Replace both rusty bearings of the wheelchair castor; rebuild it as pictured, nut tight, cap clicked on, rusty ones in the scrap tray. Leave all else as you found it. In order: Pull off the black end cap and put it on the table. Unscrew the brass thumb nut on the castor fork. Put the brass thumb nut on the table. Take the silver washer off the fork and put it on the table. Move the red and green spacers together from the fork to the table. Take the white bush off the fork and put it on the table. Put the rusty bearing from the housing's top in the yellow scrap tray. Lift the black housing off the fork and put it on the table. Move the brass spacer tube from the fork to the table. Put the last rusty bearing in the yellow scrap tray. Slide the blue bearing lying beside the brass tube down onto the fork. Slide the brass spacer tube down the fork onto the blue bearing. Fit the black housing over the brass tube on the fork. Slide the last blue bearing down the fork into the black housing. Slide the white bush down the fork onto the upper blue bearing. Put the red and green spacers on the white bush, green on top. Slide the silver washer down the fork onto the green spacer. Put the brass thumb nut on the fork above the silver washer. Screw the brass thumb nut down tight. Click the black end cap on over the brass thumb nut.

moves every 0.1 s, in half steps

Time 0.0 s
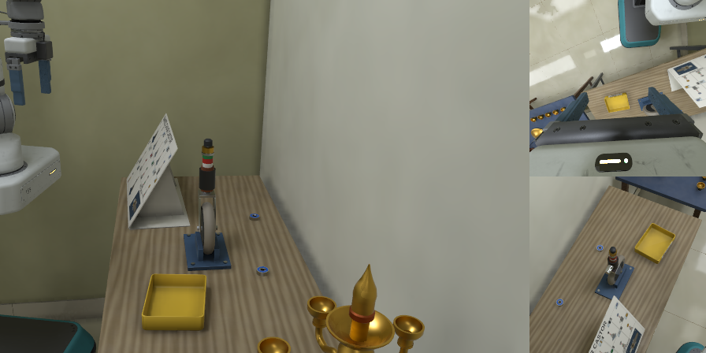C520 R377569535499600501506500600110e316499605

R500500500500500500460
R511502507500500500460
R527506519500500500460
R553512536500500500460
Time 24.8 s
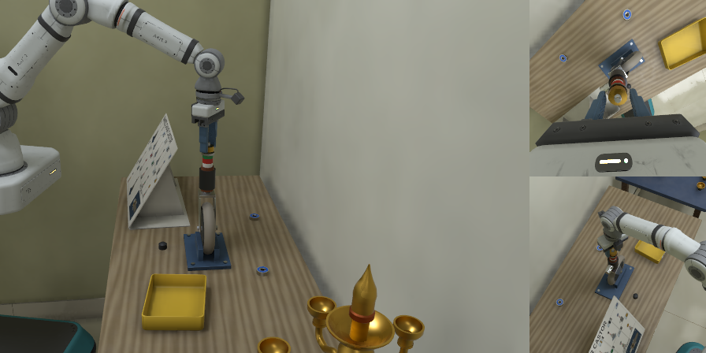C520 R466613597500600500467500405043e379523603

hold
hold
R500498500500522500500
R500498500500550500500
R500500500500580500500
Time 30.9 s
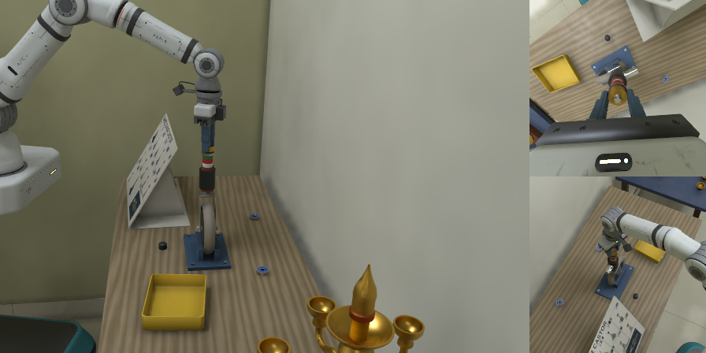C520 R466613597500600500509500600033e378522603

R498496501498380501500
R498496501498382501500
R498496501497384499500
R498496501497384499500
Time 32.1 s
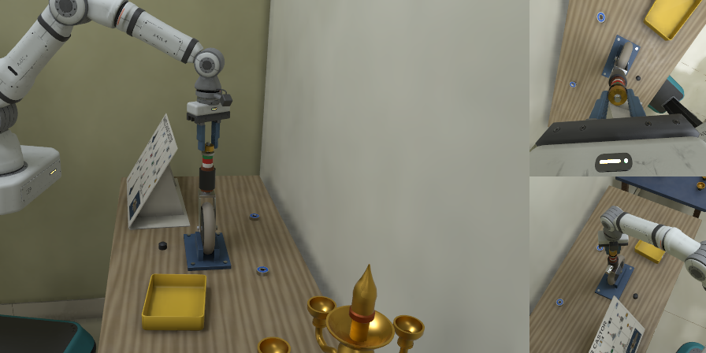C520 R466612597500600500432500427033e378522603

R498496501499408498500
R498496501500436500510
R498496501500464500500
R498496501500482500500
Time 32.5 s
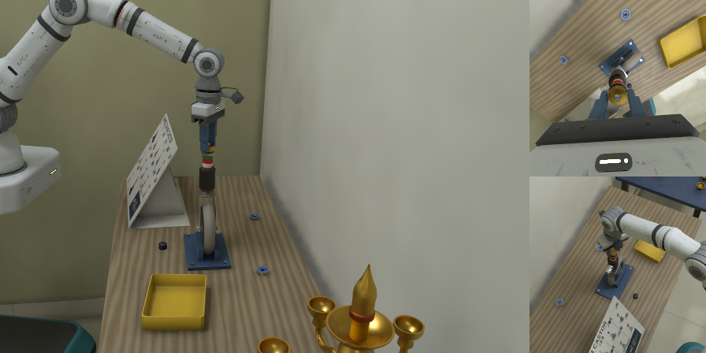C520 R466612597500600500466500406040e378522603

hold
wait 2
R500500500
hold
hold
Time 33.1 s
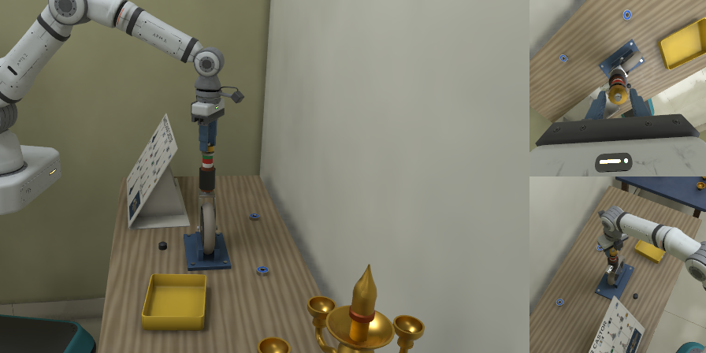C520 R466612597500600500467500405043e378522603

hold
hold
R500502500
hold
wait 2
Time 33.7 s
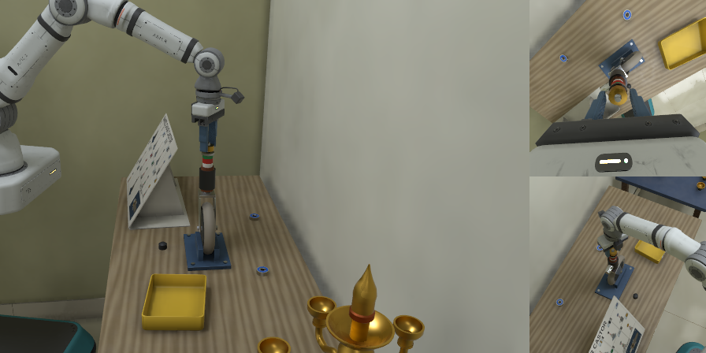C520 R466612597500600500467500405043e378522603

R498498501500522500500
R500498500500548500500
R500500500500580500500
R500500500500602500500
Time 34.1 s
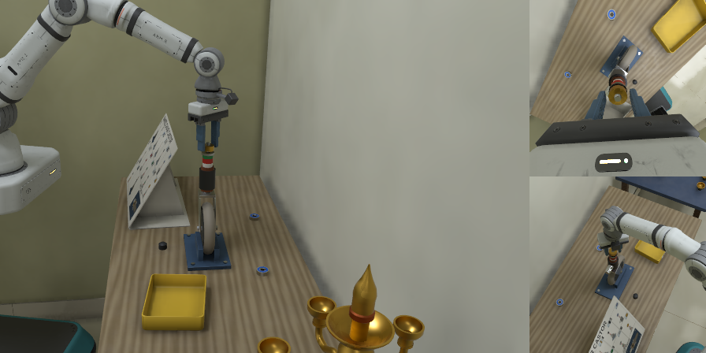C520 R466612597500600500440500420043e378522603

R500500500500614500500
R500498500502618499500
R500500500502618499500
R497500499502616499500
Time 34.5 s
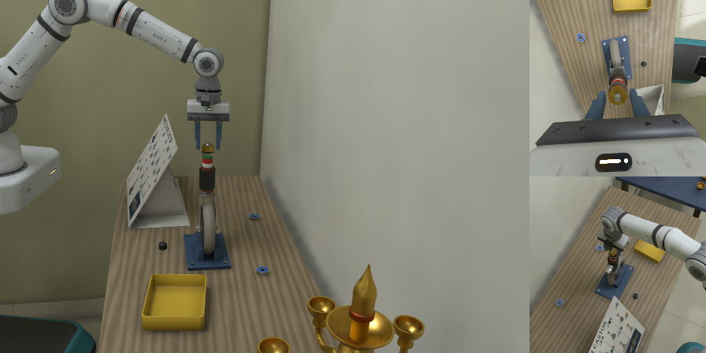C520 R466612597500600500400500498043e378522603

R498500501500616500500
R500498500500618500500
R500498500501618502500
R500500500503616501500
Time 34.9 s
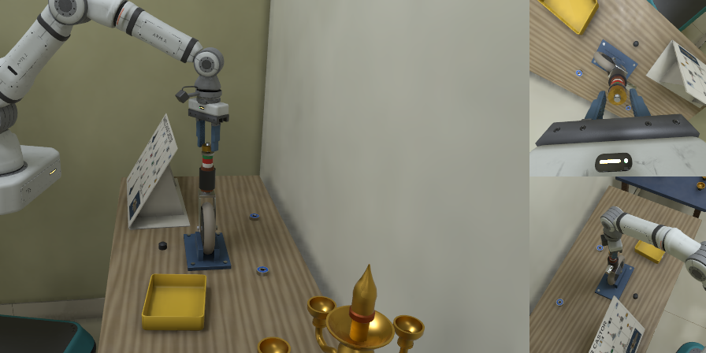C520 R466612597500600500431500572043e378522603

R500500500502616499500
R500500500500616500500
R500498500500618500500
R500500500502618499500
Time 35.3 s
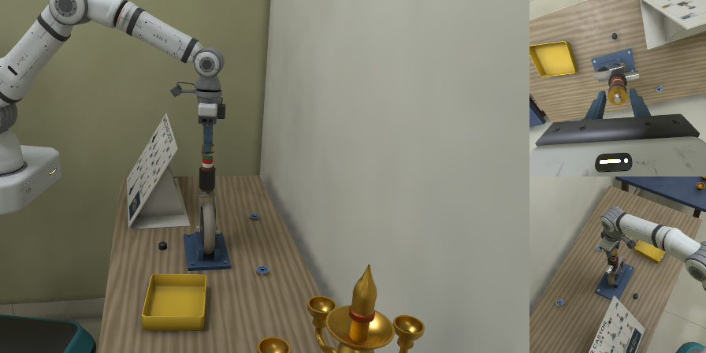C520 R466612597500600500506500600043e378522603

R498500501502618499500
R498500501502616499500
R500498500500616500500
R500498500500616500500
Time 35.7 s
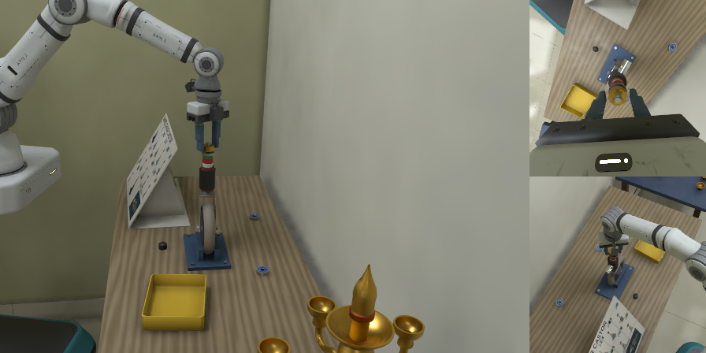C520 R466612597500600499577500564043e378522603

R500500500502618499500
R500500500502618499500
R499500498502616499500
R500500500502616499500
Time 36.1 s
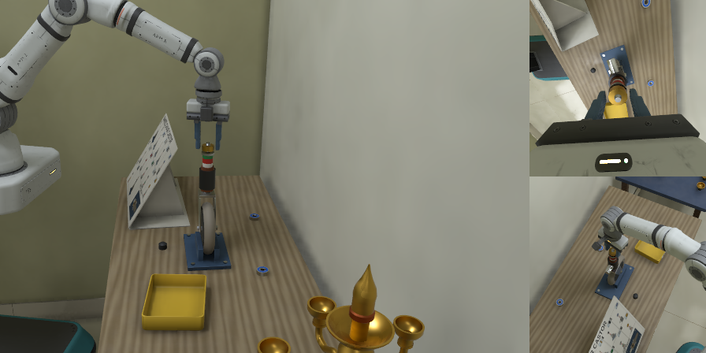C520 R466612597500600500599500487043e378522603

R498500501502618499500
R500498500501618502500
R500498500501616502500
R500500500500612500500
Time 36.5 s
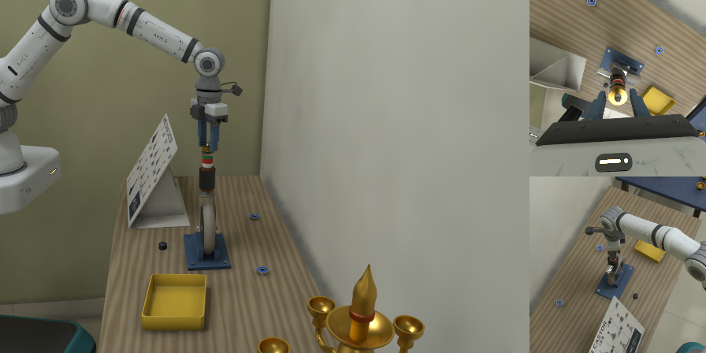C520 R466612597499600500566500425043e378523603

R498500501499592498500
R498500501500564500460
R500500500502536499460
R502500499502518499460
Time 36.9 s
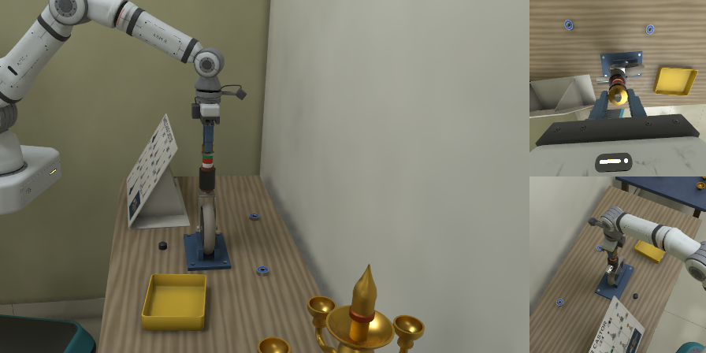C520 R466612597500600500521500402034e378522603

R500498500500506500465
hold
hold
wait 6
R501498502500478500500
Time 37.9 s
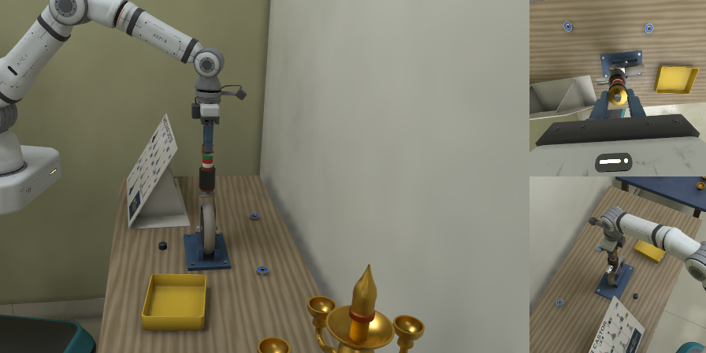C520 R466612597500600500519500402033e378522603

R501496502500450500500
R501496502500420500500
R501496502500398500500
R501496502499386498500
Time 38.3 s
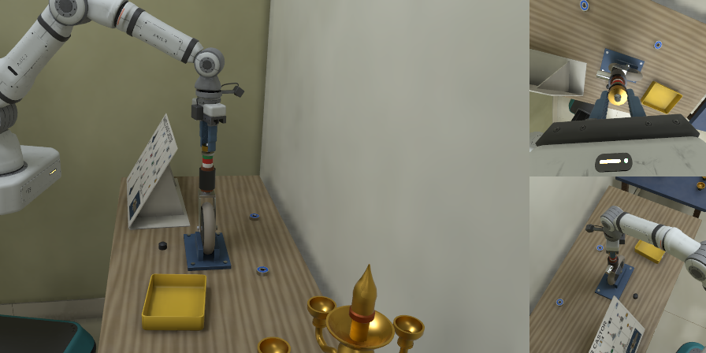C520 R466612596499600500556500417033e378523603

R499496503499382498500
R499496503497382499500
R499496503497382499500
R499496503499382498500
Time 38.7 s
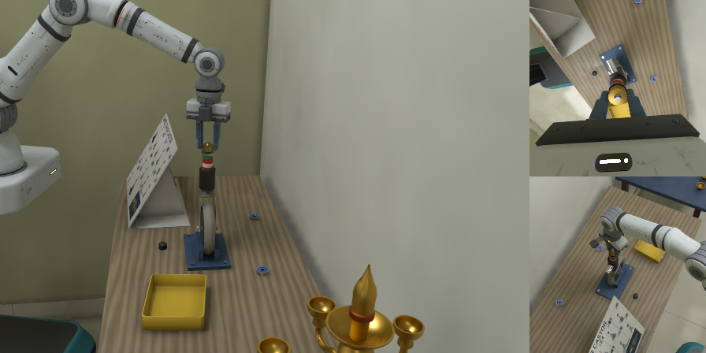C520 R466612596500600500599500484033e378522603

R499496503500380500500
R499498503500382500500
R499498503500382500500
R499498503500382500500
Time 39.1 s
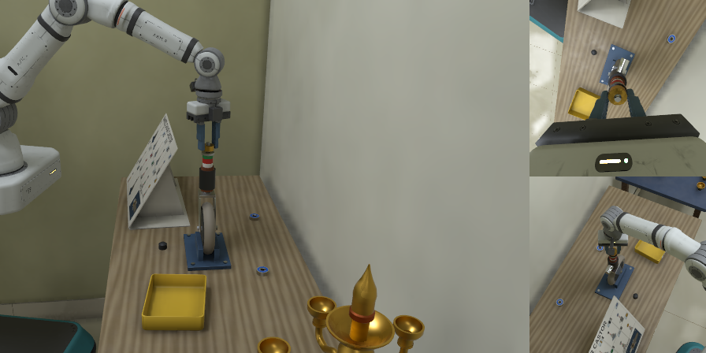C520 R466612596500600500572500569033e378522603

R499498503500382500500
R499496503499382498500
R498496501499382498500
R498496501497382499500
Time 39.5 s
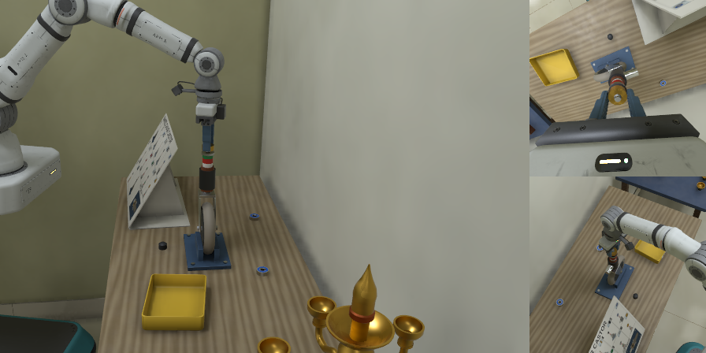C520 R466612597500600500499500600033e378522603

R498496501498382501500
R498496501498382501500
R498498501497382499500
R498498501497382499500
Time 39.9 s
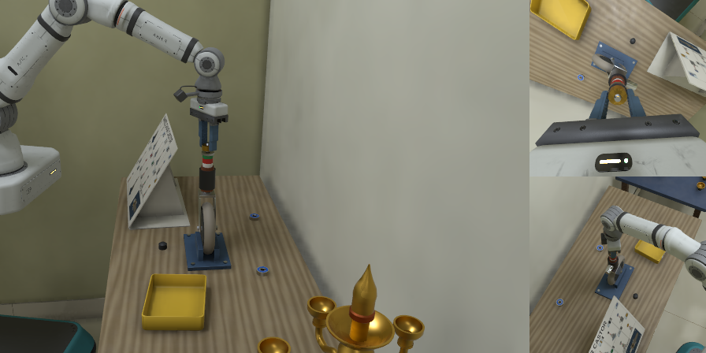C520 R466612597500600501425500567033e378522603

R498498501497384499500
R498498501497384499500
R498498501497382499500
R498498501499382498500
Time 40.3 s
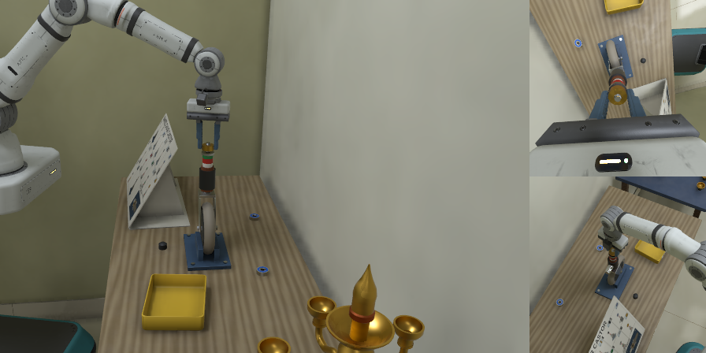C520 R466612597500600500400500491033e378522603

R498498501499382498500
R498498501499384498500
R500498500500388500500
R500498500500408500500
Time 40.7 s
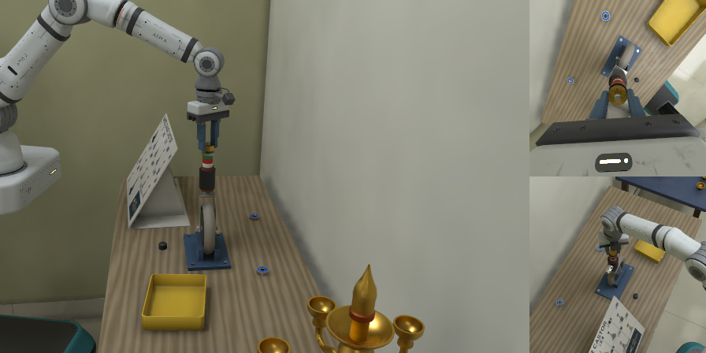C520 R466612597500600500438500421033e378522603

R500498500500434500510
R500498500500464500500
R498498501500484500500
R498500501499494498500
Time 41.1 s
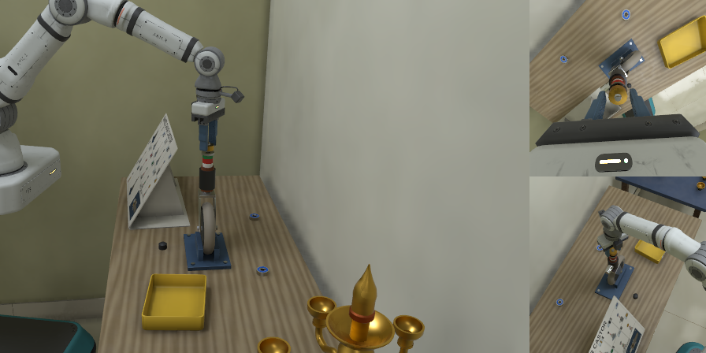C520 R466612597499600500466500406043e378522603

hold
R500500500500500500500
hold
hold
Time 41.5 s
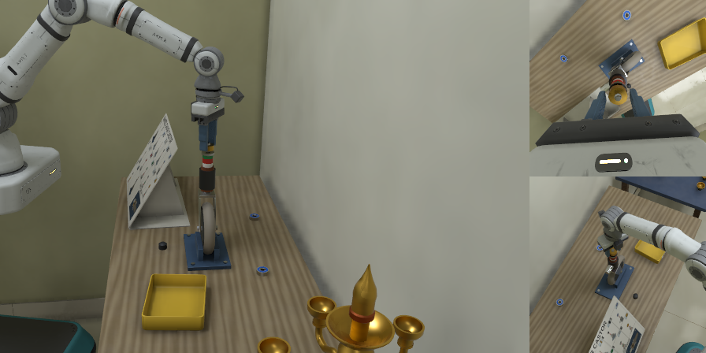C520 R466612597500600500467500406043e378522603

hold
R500498500500522500500
R500498500500550500500
R500500500500580500500
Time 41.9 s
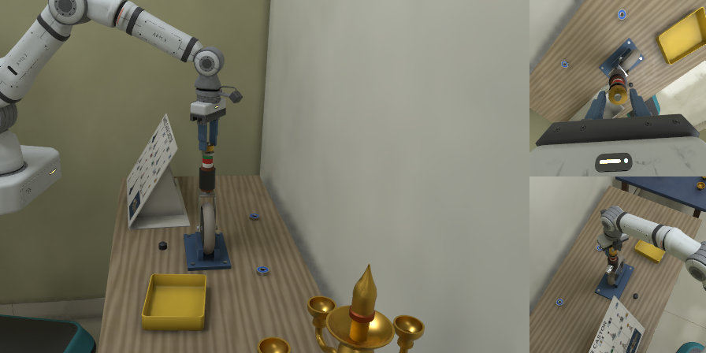C520 R466611597500600500453500412043e378522603

R498500501502602499500
R500500500502614499500
R500498500500618500500
R500498500501618502500
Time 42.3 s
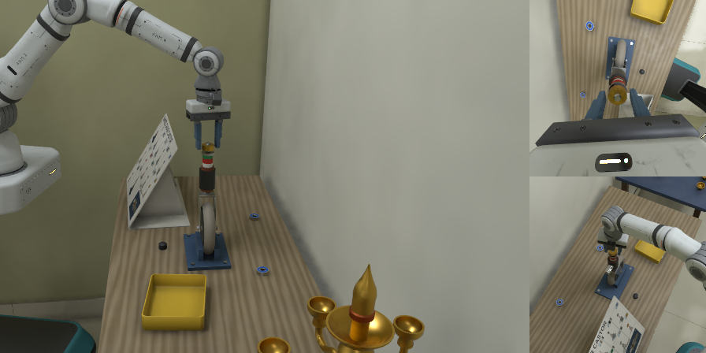C520 R466612597500600500405500469043e378522603

R500500500502616499500
R500500500502616499500
R498500501500616500500
R498500501501618502500
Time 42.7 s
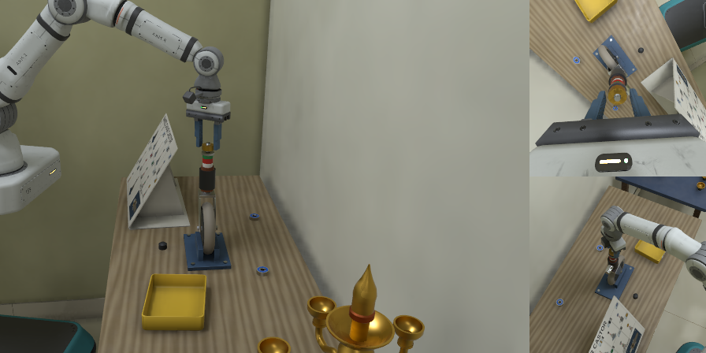C520 R466612597500600500412500548043e378522603

R500500500502618499500
R500498500502618499500
R500498500500616500500
R500500500501616502500
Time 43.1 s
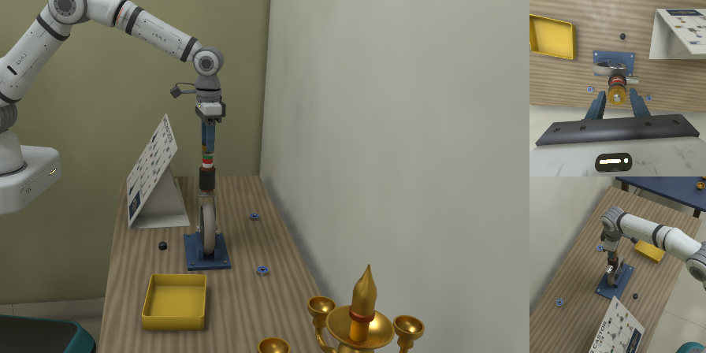C520 R466611597500600500476500597043e378522603

R500500500502616499500
R500500500502618499500
R498498501502618499500
R500500500500616500500
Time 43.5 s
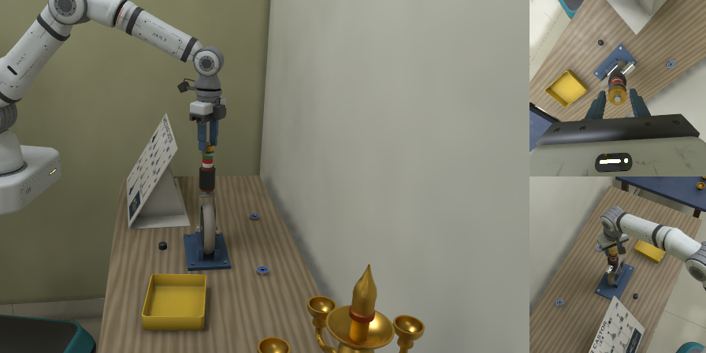C520 R466612597500600500555500584043e378522603

R500500500500616500500
R500500500502616499500
R500500500502618499500
R499500498502618499500
